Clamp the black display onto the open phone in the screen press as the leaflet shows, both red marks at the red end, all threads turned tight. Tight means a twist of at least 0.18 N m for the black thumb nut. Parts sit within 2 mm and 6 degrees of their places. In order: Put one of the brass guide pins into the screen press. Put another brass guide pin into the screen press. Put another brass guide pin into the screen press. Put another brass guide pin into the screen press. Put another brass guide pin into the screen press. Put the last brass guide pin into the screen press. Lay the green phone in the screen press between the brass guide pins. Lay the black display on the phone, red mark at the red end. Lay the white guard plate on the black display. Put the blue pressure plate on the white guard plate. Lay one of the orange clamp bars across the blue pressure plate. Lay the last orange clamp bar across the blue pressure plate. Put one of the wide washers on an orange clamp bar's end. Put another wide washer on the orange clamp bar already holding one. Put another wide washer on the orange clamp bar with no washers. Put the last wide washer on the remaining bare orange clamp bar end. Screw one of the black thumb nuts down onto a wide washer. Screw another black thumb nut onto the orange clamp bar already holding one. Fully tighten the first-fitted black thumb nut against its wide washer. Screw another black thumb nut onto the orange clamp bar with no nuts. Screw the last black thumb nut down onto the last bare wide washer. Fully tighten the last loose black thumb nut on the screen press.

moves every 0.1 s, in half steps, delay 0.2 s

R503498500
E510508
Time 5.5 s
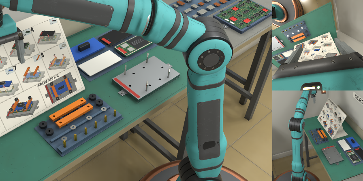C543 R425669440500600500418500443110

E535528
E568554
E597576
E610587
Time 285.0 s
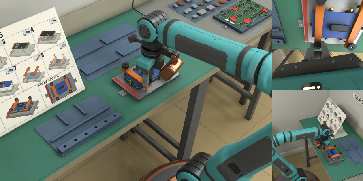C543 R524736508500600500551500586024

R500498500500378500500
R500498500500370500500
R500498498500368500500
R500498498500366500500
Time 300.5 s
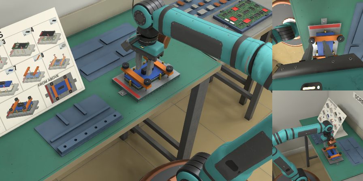C543 R520727513500600500416500554034

R484496517500370500500
R486496517500368500500
R484496517500368500500
R484496518499368502500
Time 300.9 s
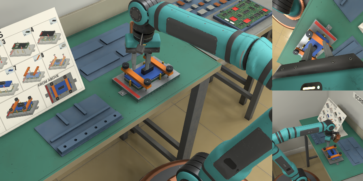C543 R517726516500600500402500481034

R483498518499370502500
R483498517502370501500
R483500517501368502500
R484500516500368500500
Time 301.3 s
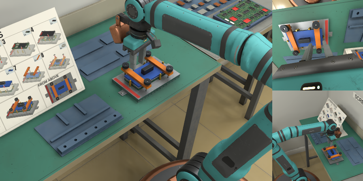C543 R514726519500600500443500418034

R484500516500368500500
R484500516500370500500
R485502517500368500500
R485504517500368500500
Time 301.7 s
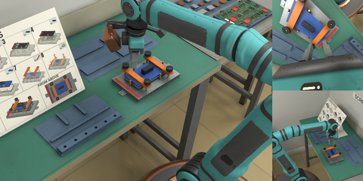C543 R511726522500600500517500401034

R485504517500368500500
R485504516500368500500
R483508517500368500500
R484514516500372500500
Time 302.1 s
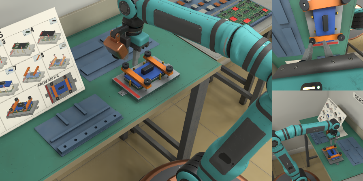C543 R509727525500600500581500441034

R486522513500390500500
R491526509500416500500
R496520504500450500500
R498510502
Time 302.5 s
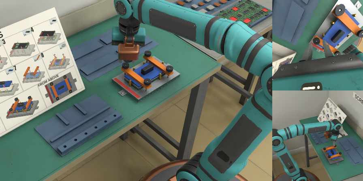C543 R506730528500600500600500508034

hold
hold
hold
R502508499
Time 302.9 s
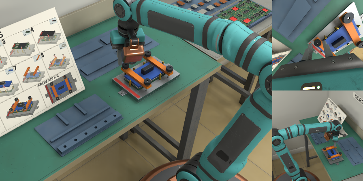C543 R505732529500600500597500523034

R502518499
R502524499
R500522498
R500514498
hold
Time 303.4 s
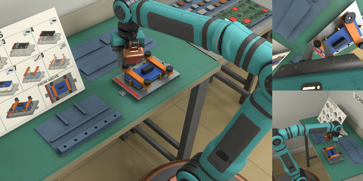C543 R505734529500600500597500523034

hold
R500498498500500500483
hold
hold
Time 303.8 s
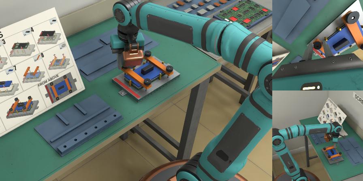C543 R505736529500600500597500523034

hold
R502498500500506500492
R502498500500542500500
R502498500500582500500
R502498500500614500500
